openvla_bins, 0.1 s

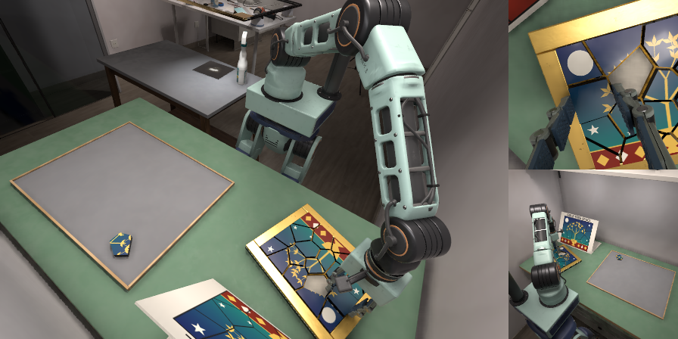R 209 297 556, -11 70 71, -62 -61 50, 54. Base. Camera 628, 11 -70 -71

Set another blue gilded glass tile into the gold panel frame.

128 129 129 128 128 128 90 128 128 128
